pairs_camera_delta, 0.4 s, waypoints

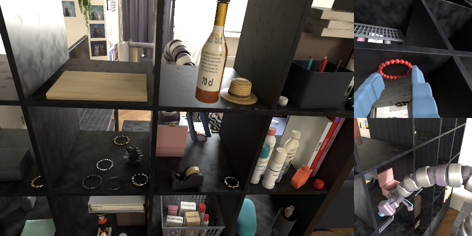R 149 84 1147, 28 96 -1, 87 -24 43, 61. Camera 660, 9 -86 -51

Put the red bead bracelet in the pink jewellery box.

position x=-11 y=-30 z=-30 rotation rx=+0.2 ry=-0.2 rz=+0.6 grip=-10
